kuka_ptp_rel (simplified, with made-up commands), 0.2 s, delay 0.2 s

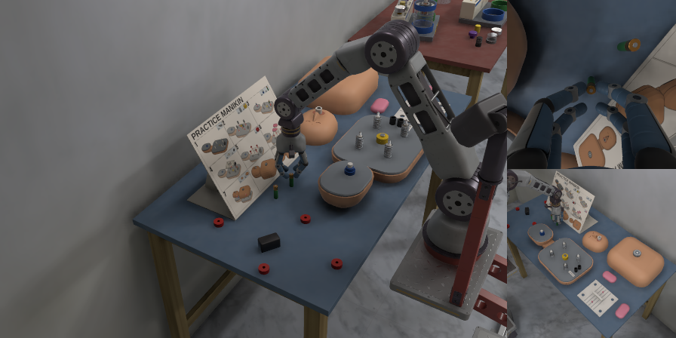R joints 1 29 107 0 44 -34, 845 -7 50, 1 0 -100, 83 56 0, 12, tips 18 -14 146, 18 14 147, -18 14 147, -18 -15 146. Torso joints 311. Base. Camera 129 1196 1108, 47 -65 -60, -83 -55 -5

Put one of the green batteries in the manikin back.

PTP_REL {A1 0.00, A2 -0.37, A3 -0.16, A4 0.00, A5 0.52, A6 -0.01}
GRIP(0.0)
SET_thumb({thumb_x 0.0, thumb_y 1.8, thumb_z -0.6})
SET_index({index_x 0.0, index_y -4.6, index_z -1.5})
SET_middle({middle_x 0.0, middle_y -1.0, middle_z -0.9})
SET_ring({ring_x 0.0, ring_y 0.2, ring_z -1.0})
